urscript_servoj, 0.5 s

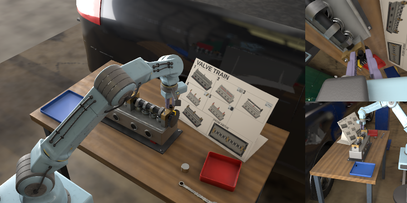R joints 38 42 38 82 -49 78 -83, 614 -161 193, 0 -1 -100, 91 -42 0, 21. Torso joints 492. Base. Camera -224 -666 1030, 63 44 -64, 57 -82 0
servoj([0.6633, 0.7249, 0.6569, 1.4252, -0.8519, 1.3578, -1.4533])
rq_move(180)
set_torso([0.492])
set_base([0.000, 0.000, 0.0000])

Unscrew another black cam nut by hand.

servoj([0.5342, 0.6951, 0.4546, 1.3964, -0.6944, 1.3237, -0.4640])
set_base([0.000, 0.000, -0.0004])
